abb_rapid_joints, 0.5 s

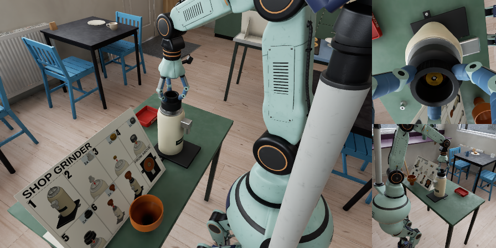R joints 16 3 109 3 60 -150, 382 -107 290, -1 0 -100, -68 73 0, 48, tips 0 -31 146, 28 16 146, -28 17 146. Torso joints 259. Base. Camera 35 508 742, 32 -70 -64, -89 -46 6
MoveAbsJ [16.0,2.7,109.1,2.7,60.2,-150.1], vmax, fine, tool0;
g_MoveTo 47.7;
Set_thumb [0.0,-30.9,145.6];
Set_index [28.4,15.6,145.8];
Set_middle [-27.6,16.6,145.6];
Set_torso [258.7];
Set_base [0.0,0.0,0.0];

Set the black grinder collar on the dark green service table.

MoveAbsJ [15.9,2.6,109.0,2.6,60.5,-168.8], vmax, fine, tool0;
g_MoveTo 33.0;
Set_thumb [0.0,8.8,122.7];
Set_index [-17.0,-11.4,109.7];
Set_middle [17.8,-9.0,109.8];
Set_base [0.0,0.1,0.0];
